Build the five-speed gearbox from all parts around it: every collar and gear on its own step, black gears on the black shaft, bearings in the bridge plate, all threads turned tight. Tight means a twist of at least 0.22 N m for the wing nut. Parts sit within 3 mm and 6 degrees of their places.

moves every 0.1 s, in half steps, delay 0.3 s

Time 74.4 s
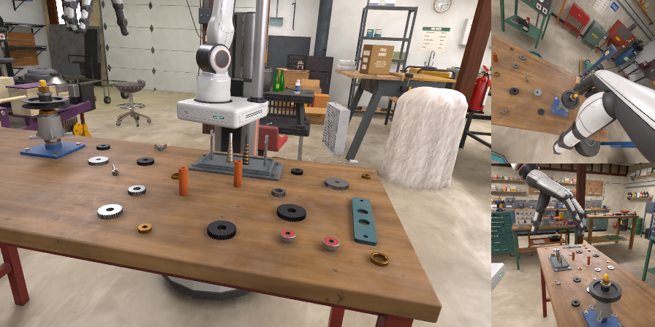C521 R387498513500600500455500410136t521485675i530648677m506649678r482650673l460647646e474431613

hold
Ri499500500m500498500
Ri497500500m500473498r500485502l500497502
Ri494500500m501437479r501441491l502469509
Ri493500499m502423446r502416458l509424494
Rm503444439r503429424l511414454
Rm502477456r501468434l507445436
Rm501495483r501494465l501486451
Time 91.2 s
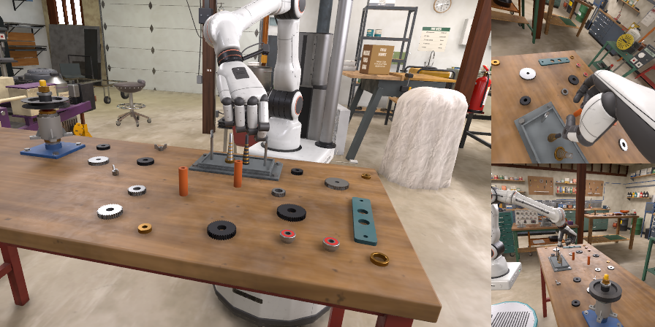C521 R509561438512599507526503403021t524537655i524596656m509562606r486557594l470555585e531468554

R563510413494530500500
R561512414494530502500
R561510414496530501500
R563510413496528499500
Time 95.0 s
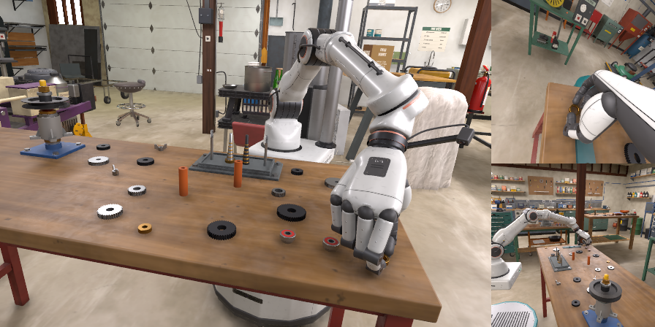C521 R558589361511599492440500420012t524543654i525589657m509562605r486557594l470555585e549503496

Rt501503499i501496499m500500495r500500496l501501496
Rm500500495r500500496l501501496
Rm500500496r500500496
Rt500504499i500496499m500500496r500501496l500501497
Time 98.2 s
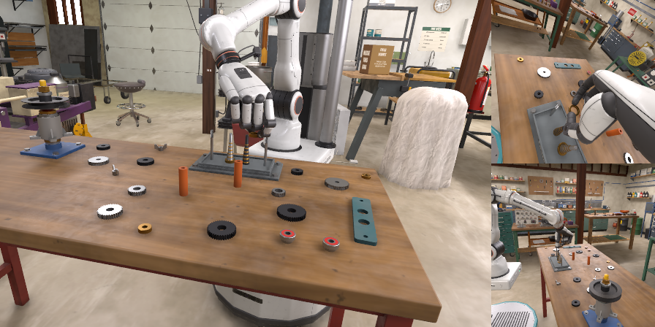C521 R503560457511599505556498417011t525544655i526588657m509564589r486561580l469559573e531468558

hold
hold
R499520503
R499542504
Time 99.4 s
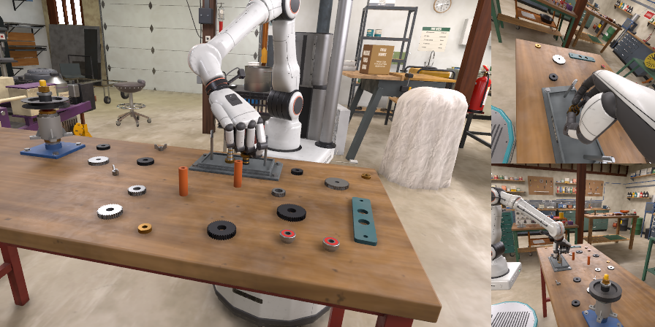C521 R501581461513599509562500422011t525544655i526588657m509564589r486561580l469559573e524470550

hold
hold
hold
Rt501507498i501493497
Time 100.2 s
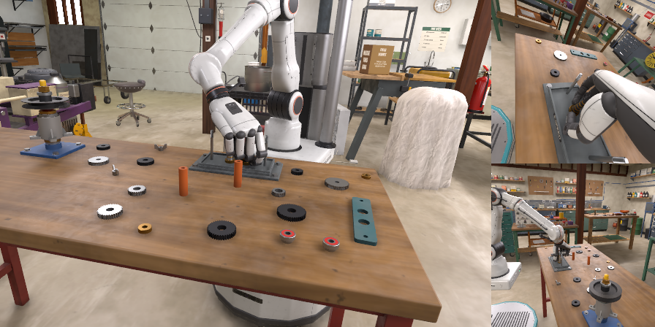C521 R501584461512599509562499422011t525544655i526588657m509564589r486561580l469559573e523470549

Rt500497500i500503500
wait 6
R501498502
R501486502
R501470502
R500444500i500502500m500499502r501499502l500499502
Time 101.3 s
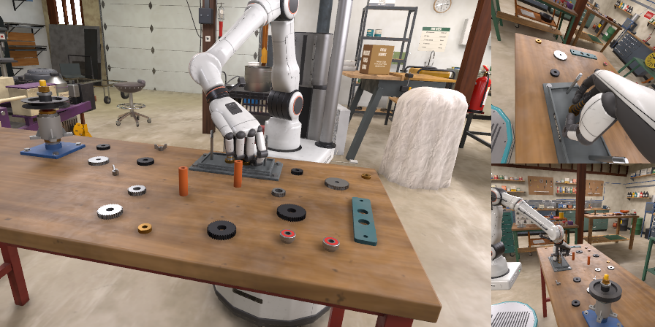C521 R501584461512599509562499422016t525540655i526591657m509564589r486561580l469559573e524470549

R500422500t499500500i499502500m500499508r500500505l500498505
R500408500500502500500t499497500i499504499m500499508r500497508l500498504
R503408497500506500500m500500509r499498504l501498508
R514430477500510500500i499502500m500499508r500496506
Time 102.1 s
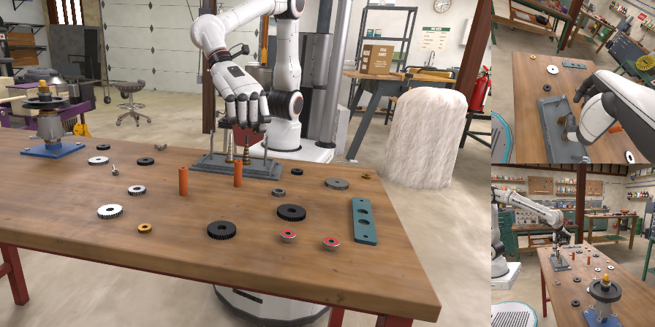C521 R503558458512599508558499418020t524537655i524596656m509562602r486557589l469556582e530468557

R543548417496514499500
R540552422496514499500
R535552432496514501500
R525548452496512501500
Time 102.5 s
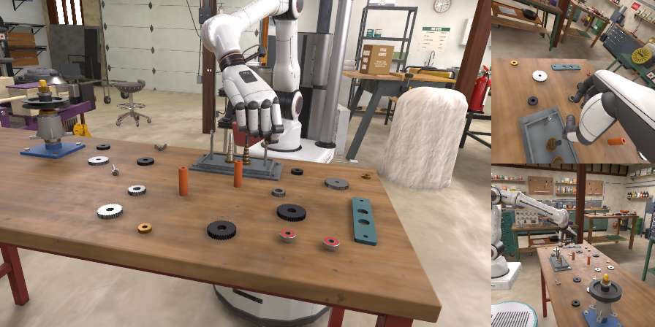C521 R512564440513599509549501413021t524537655i524596657m509562605r486556593l470555584e527470547

R514538472496508501500
R505522490
R502506499496502499500
hold
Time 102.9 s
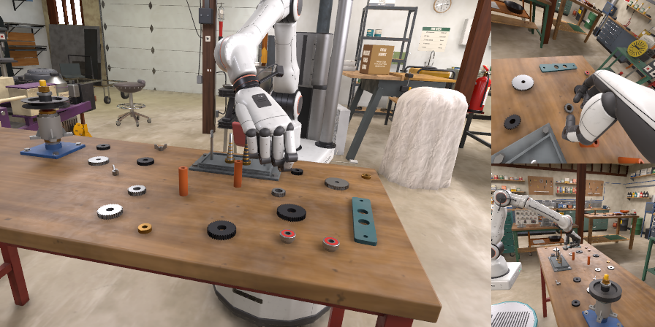C521 R518575427513599508541502409021t524537655i524596657m509562605r486557593l470555584e526472539

hold
R503514491
R509530481
R510542480
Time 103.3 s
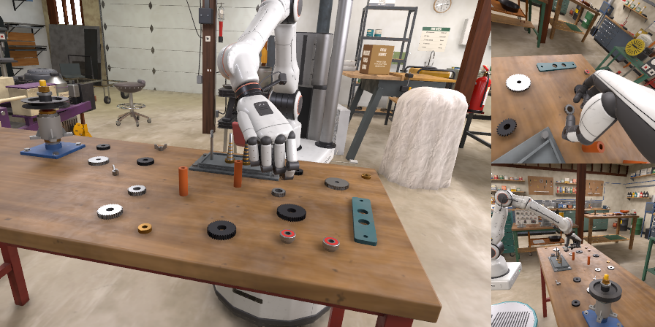C521 R519577426513599506540500408021t524537655i524596657m509562605r486557593l470555584e526472539

R506544486
R503536495
R502520499498502501500
R501506502
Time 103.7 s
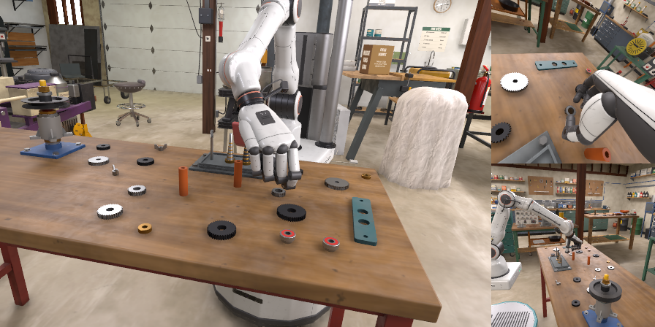C521 R520584422513599506540500408021t524537655i524596657m509562605r486557593l470555584e524475533

hold
hold
Rt500503500i500497500
Rt500505500i500495500
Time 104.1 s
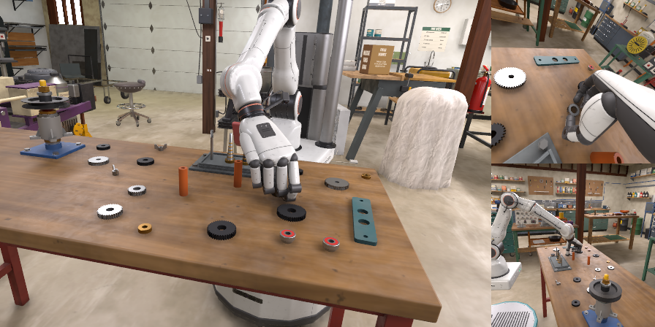C521 R521588421513599506540500408020t524537655i524596657m509562605r486557593l470555584e524475532

hold
Rt500503500i500495500
Rt500502500i501495500
Rt500497500i500499500
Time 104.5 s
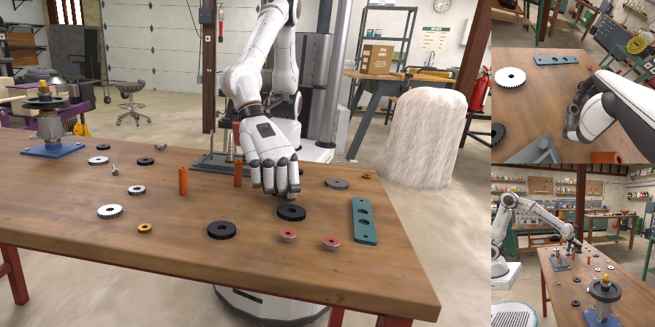C521 R521588421513599506540500408015t524541655i524592657m509562605r486557593l470555584e524475532

Rt500501498i501497498m500500499r500501499l500500499
Rt501506497i501494496m500499495r500500496l501500496
Rt501510497i501491496l501501496
Rm500500495r500500496l501501496
Rt501510497i502491497m500500495r500500496l501501496
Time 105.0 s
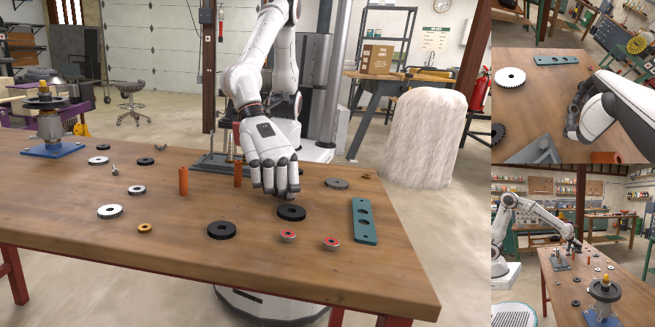C521 R521588421513599506540500408013t524541654i525589656m509562603r486557592l470555583e524475532

Ri502490496r500500496
Rm500500496r499501496l500501497
R501496502i501490496m500500496r499501496l500501497
R499484503
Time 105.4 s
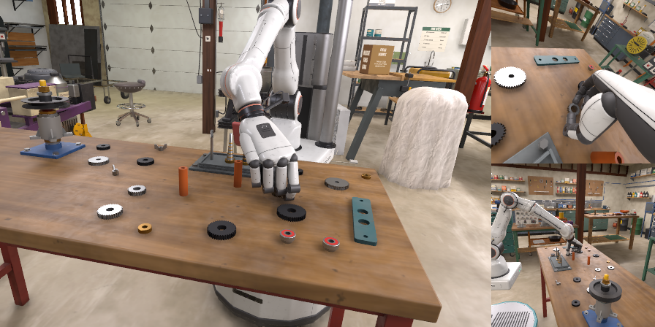C521 R521588421513599506540500408011t525542654i525588656m509561597r487557586l470557578e524475532

R497466505m500501496r500501497l500501497
R490442516500502500500
R480424529500504500500m500501497r500502498l500501498
R463420549500504500500m500502498
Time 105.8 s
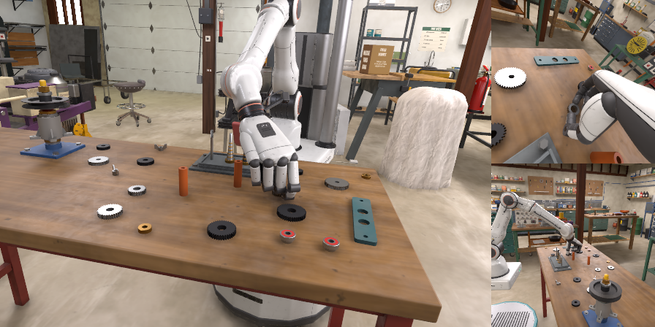C521 R520585421513599505540500408011t525542654i525588656m509562592r486558582l470558574e525474533

R448428569500504500500
R439444580502504499500r499502498
R437454585502504499500
R434462590
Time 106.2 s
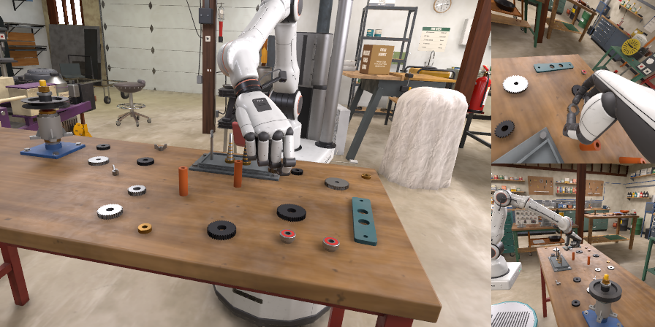C521 R515571429513599504537499407012t525542654i525588656m509564589r486559581l469559573e527470546

R436468589504502501500
R435476586504504501500
R439486580
R455502563504502499500
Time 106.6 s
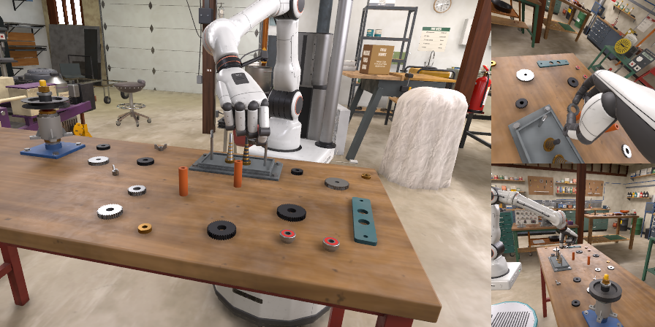C521 R501562447513599503534498406012t525542654i525588656m509564589r485561579l469559572e531468558

R471514541504502501500
R485514519
hold
hold
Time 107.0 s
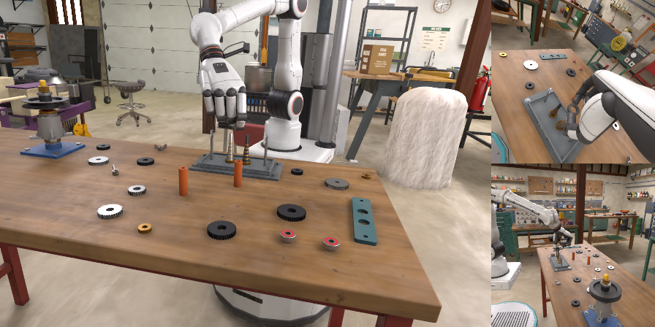C521 R490560462514599503532498405012t525542654i525588656m509564589r485561579l469559572e533468562

hold
R500518500
R499540498
R500558500
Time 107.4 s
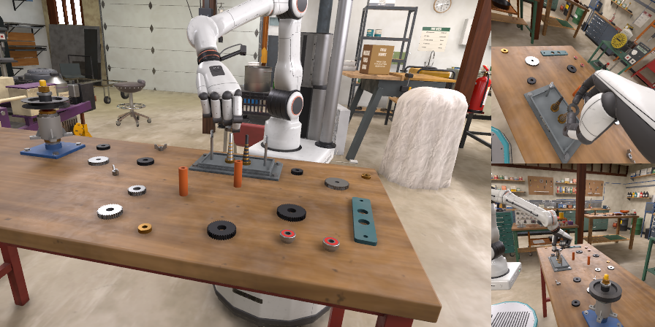C521 R489561463513599504532500405012t525542654i525588656m509564589r485561579l469559572e533468562

R500562500
R501558502
R501548502
R501532502
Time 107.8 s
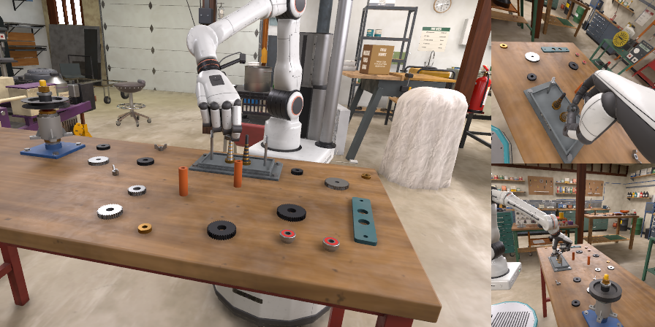C521 R489571463513599505532500405012t525542654i525588656m509564589r485561579l469559572e530468559

R500518500
R501512502
R501512502
hold
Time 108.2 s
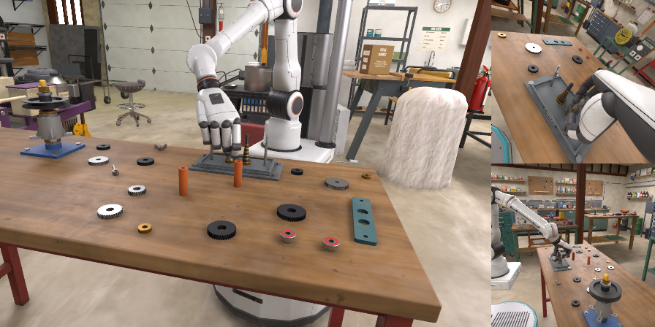C521 R489580463513599505532500405012t525542654i525588656m509564589r485561579l469559572e527468556

hold
hold
Rt500505498i501495498
Rt500500499i500499500
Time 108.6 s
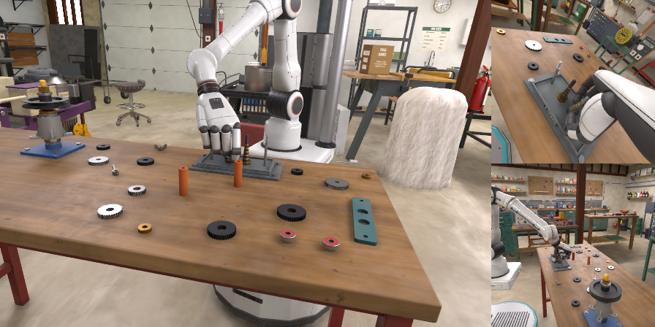C521 R489582463513599505532500405012t525542654i525588656m509564589r485561579l469559572e527469556

Rt500499500i500501500
Rt500499500i500502500
Rt500498500i500502500
Rt500497500i500503500
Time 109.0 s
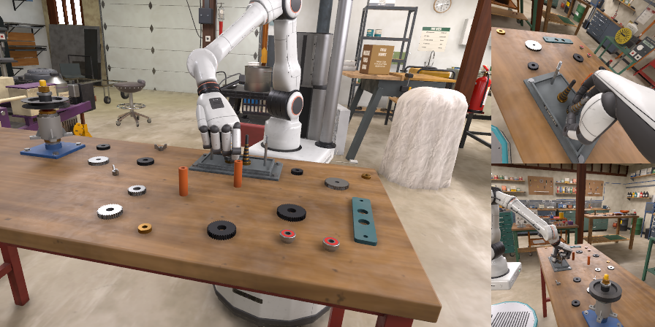C521 R489582463513599505532500405014t525541654i525589657m509564589r485561579l469559572e527469556

hold
Rt500499500i500503499m500499504r500499502l500499502
Rt500501501i500502500m500499508r501495505l501496504
Rm500499508r500497508l501497507
Rm500500509r500499505l501499504
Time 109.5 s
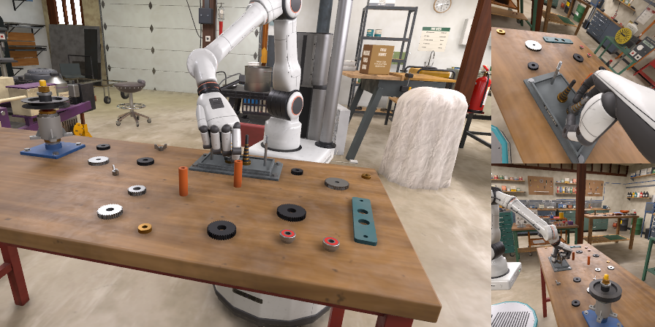C521 R489582463513599505532500405019t525538654i525593657m509564589r485561579l469559572e527469556

Ri499500500m500499508r500500504l501500503
R501490502m500499507r500501505l501500502
R501476502r500501505
R498452501r500501504l500500502
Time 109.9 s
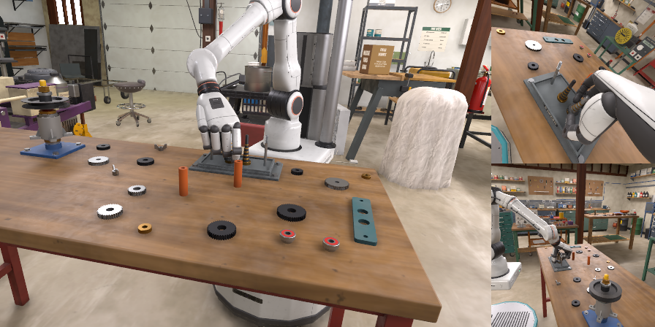C521 R489582463513599505532500405018t525539655i525594656m509563600r486557587l469556578e527469556

R500426500r500500503l500500502
R502406499t499494500i500505500r500499502l500500503
R506400494t497489507i498511507
R518418471500498500500t495490509i498511510l501500502
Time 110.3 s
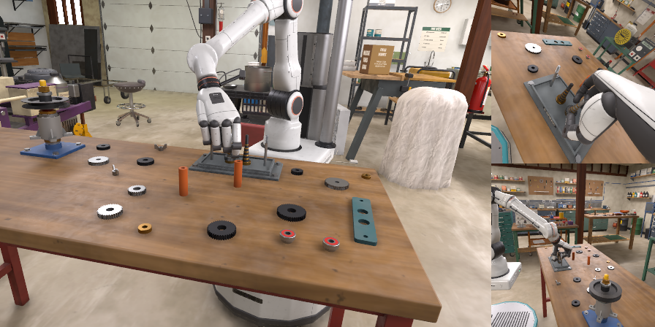C521 R489575463513599504532500405017t525539655i524594656m509562605r486558592l469556581e530468559

R535442439500496500500i498507508
R547472416t497498503
R551496408499496498500t499499501
R555512407t500499501
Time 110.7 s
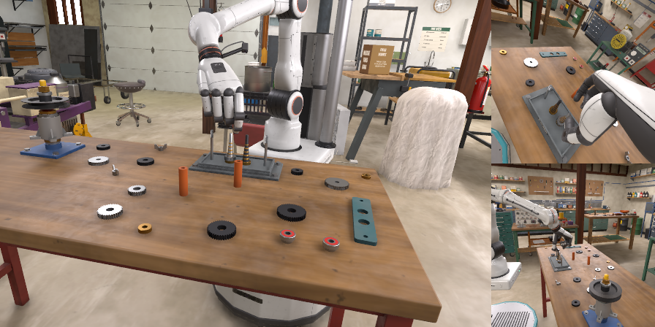C521 R493555456512599504533500406034t520528663i522606666m509562605r486557594l470556584e533468561

R555522407498498501500t502499501
R555526407498498501500
R555528407496496499500
R551532410
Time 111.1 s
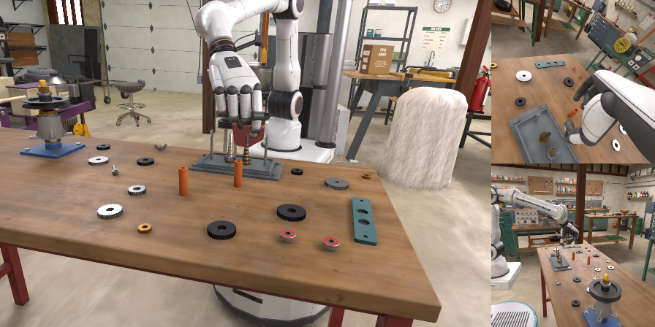C521 R503556439512599506535501406035t520527665i522607666m509562605r486557594l470556584e528469550

R550536413496498499500
R549542415496498501500t501502497i500499500
R547550422496498501500t501504499i501496499m500500499r500500499l500500499
R536550440496498499500t501501496i501498496m499500500r499500500l500500501
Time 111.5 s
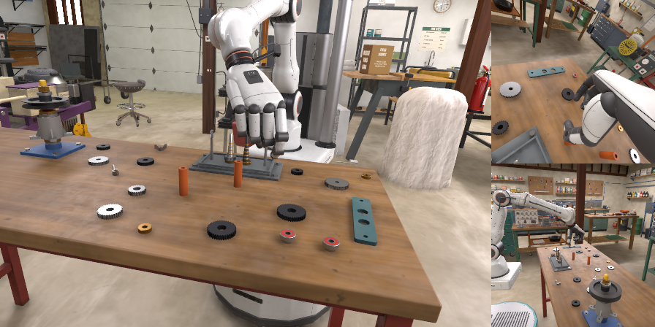C521 R514562418512599507538502407036t521527665i522607666m509562605r486557594l470556584e525474535

R522546464496498499500t500502500i500498500l501500500
R508530485t500506498i500494499m500500497r500501497l500501498
R501514496t499500500i500499499m500500501r501500500l501500500
Rt500504498i500496497m500500498r500500498l500500499
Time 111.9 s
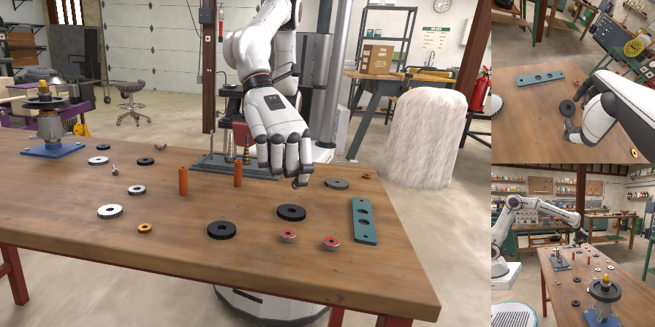C521 R523574403511599507540502408032t522530662i522604664m508562605r485557594l470556584e524480522

R499498503t501506498i501494497m500500495r500500496l500500496
Rt501497498i500503498m500500501r500500501l500500501
R501506497t501499500i500502500m500500502r500500501l501500502
R507520487t500493500i499507500m500500505r500500503l500500503
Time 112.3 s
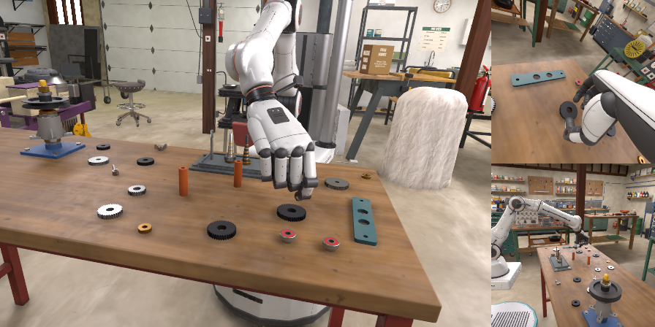C521 R524576402511599506540501408026t522533661i523600662m508562603r486557592l470556583e524480522

R510534484r500500501l500500501
R508544487498500501500t500497499i500502499r500500501
R506540492t500499499
R503526497
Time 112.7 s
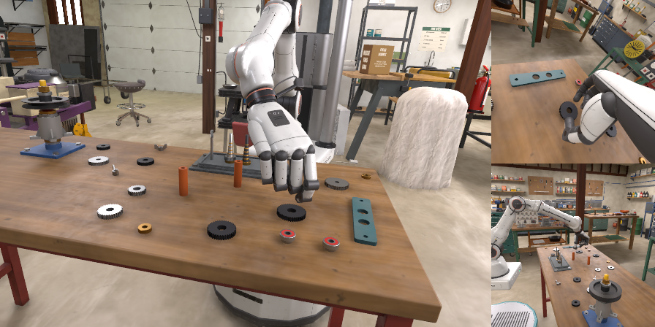C521 R525579400511599506540501408030t522531660i522602661m509562605r486557593l469556584e524482519

R501512502
R499504503
hold
hold
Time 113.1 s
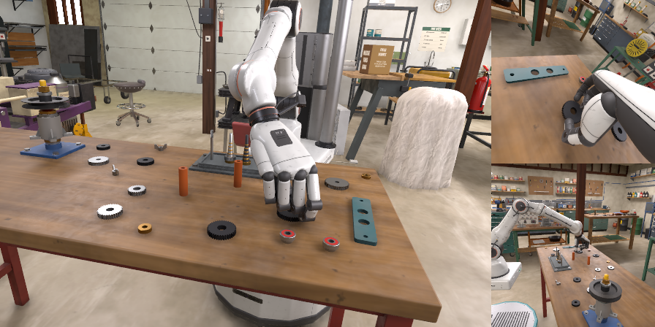C521 R526586398511599505540500408032t523529659i522604661m509562606r486557593l469556584e524484516

Rt500508498i501492498m500500498r500500499l501500499
Rt500517496i502484495m500499495r500500496l501501496
Rt501523493i503478492
Rt502522494m500500495r500500496l501501496
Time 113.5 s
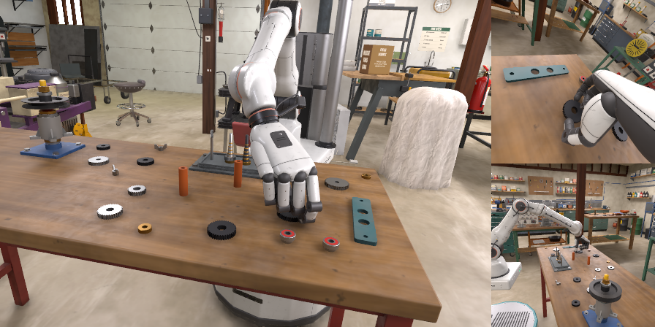C521 R526587398511599505540500408033t523529659i522604661m509562606r486557593l469556584e524484516

Rm501500495r500500496l501501497
Rr500500496l501501497
R501500502m500500496r500501496l500501497
R501498502m500500496r500501496l500501497
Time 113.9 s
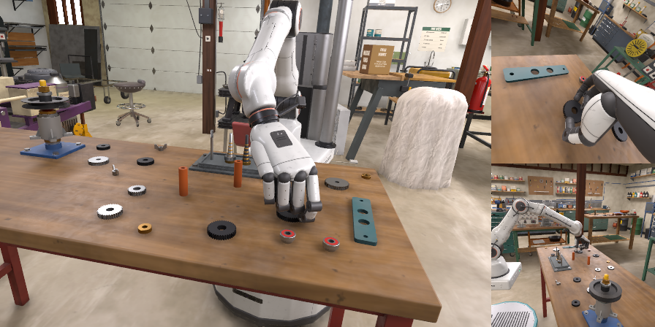C521 R526587398511599505540500408028t523532658i523602660m509561599r486557589l470557580e524484516

hold
R499496504m500500496r499501496l500501497
hold
Rm500501497r499501497l500501498
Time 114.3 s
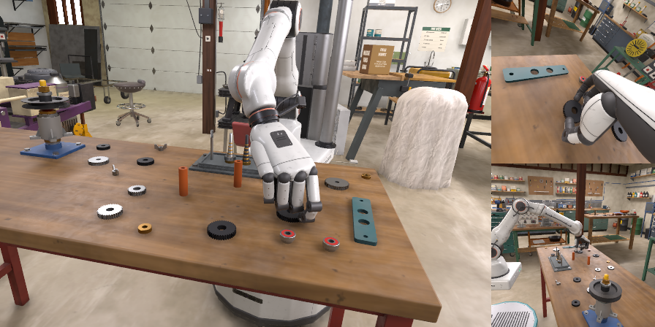C521 R526587398511599505540500408029t523531659i523602660m509561594r486558584l470558576e524484516

hold
Rm500502499r500502499l500500499
hold
hold
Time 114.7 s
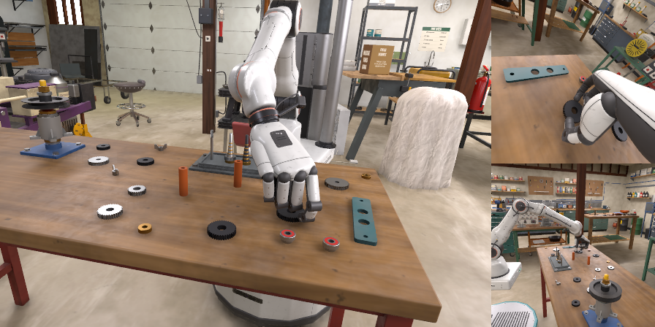C521 R526586398511599505540500408029t523532659i523602660m509563590r486560580l469559572e524484516

hold
R499494503
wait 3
R501494502
R499486503
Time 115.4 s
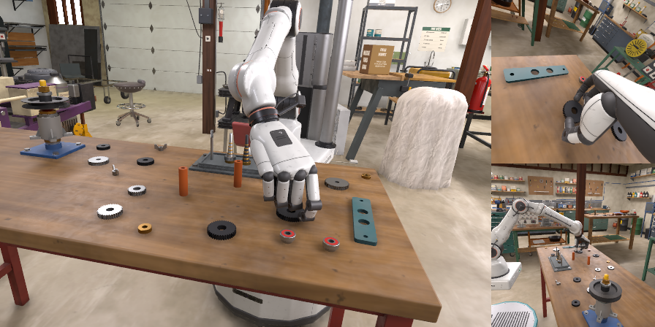C521 R526586398511599505540500408029t523532659i523602660m509563590r486560580l469559572e524483516

R497472509
R492460521500498500500
R483450547
R472446570500496500500
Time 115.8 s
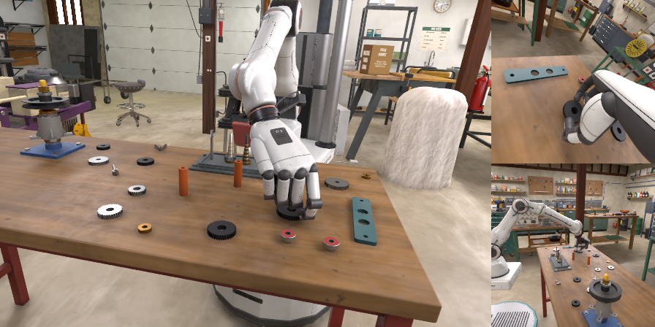C521 R525583399511599505540500408029t523532659i523602660m509563590r486560580l469559572e524483518

R466448586
R466454591502496499500
R465456595502496499500
R463458596502496499500
